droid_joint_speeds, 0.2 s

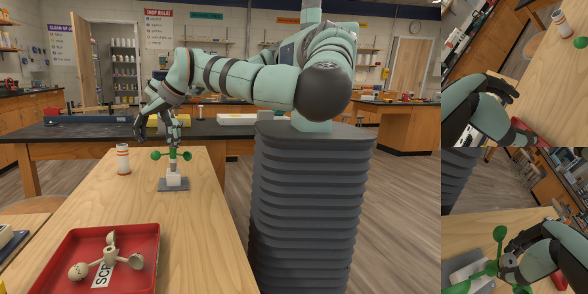R joints 70 11 -56 51 125 -95 -51, 471 64 158, 0 0 -100, -56 83 0, 21, tips 12 21 105, 21 53 106, 5 56 106. L joints 28 69 -23 116 79 -79 52, 472 306 237, 0 0 -100, -97 24 0, 55, tips 13 -5 104, 20 -73 106, 5 -73 105. Torso joints 311. Base. Camera 313 924 402, -1 -96 -28, -100 0 2

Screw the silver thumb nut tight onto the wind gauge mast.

[0.00, -0.01, 0.00, -0.03, 0.00, 0.00, -0.02, 0.95, 0.014, 0.120, -0.039, -0.013, -0.054, -0.018, -0.005, -0.055, -0.018, 0.00, 0.00, 0.00, 0.00, 0.00, 0.00, 0.00, 0.31, 0.000, 0.000, 0.000, 0.000, 0.000, 0.000, 0.000, 0.000, 0.000, 0.000, 0.000, 0.000, 0.00]
